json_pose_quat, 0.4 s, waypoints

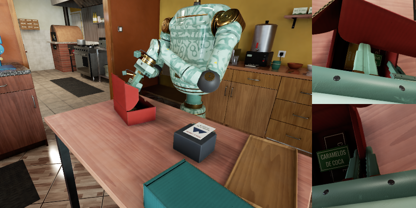R 435 -104 53, 50 -2 -87, -4 -100 0, 9. L 462 58 186, 55 -16 -82, -2 -98 18, 0. Base. Camera 788 832 414, -47 -80 -37, -86 50 2
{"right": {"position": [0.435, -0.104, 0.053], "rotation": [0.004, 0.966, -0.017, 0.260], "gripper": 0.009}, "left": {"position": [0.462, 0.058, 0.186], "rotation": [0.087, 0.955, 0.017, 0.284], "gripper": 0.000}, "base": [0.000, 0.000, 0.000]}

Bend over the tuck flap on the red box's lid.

{"right": {"position": [0.436, -0.106, 0.051], "rotation": [0.007, 0.966, -0.022, 0.258], "gripper": 0.007}, "left": {"position": [0.447, 0.077, 0.178], "rotation": [0.083, 0.963, 0.012, 0.257]}, "base": [0.000, 0.000, -0.001]}
